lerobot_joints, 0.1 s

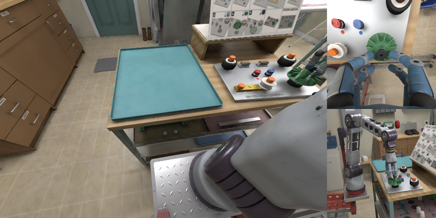R joints 59 9 102 0 69 32, 556 -404 98, 0 0 -100, -1 -100 0, 34, tips 18 -25 147, 18 25 147, -18 24 146, -18 -24 147. Torso joints 156. Base. Camera 318 179 317, 57 -9 -81, -16 -99 0
{"j1.pos": 59.2, "j2.pos": 9.0, "j3.pos": 102.3, "j4.pos": -0.1, "j5.pos": 68.9, "j6.pos": 31.5, "grip.pos": 27, "thumb_x.pos": 18.2, "thumb_y.pos": -24.6, "thumb_z.pos": 146.5, "index_x.pos": 18.4, "index_y.pos": 25.1, "index_z.pos": 146.7, "middle_x.pos": -18.4, "middle_y.pos": 24.2, "middle_z.pos": 146.2, "ring_x.pos": -18.4, "ring_y.pos": -24.3, "ring_z.pos": 146.6, "t1.pos": 156.1, "forward.pos": 0.0, "left.pos": 0.0, "turn_left.pos": 0.0}

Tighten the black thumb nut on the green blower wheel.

{"j1.pos": 59.5, "j2.pos": 10.3, "j3.pos": 100.7, "j4.pos": -0.2, "j5.pos": 69.4, "j6.pos": -0.9, "grip.pos": 27, "thumb_x.pos": 18.2, "thumb_y.pos": -24.6, "thumb_z.pos": 146.1, "index_x.pos": 18.4, "index_y.pos": 25.5, "index_z.pos": 146.0, "middle_x.pos": -18.4, "middle_y.pos": 24.4, "middle_z.pos": 146.2, "ring_x.pos": -18.4, "ring_y.pos": -23.9, "ring_z.pos": 146.0, "t1.pos": 156.1, "forward.pos": 0.0, "left.pos": 0.0, "turn_left.pos": 0.0}
